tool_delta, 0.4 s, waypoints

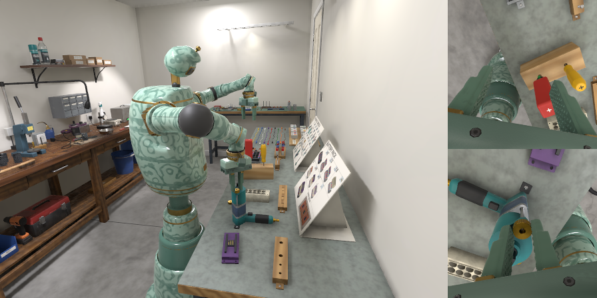R 32 445 929, 0 100 0, -90 0 -43, 22. L 137 288 1547, 0 100 0, 71 0 -70, 68. Base. Camera 613, -1 29 96, 100 4 0

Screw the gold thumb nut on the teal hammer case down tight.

R498499498500499510515 L500500500 B500500500
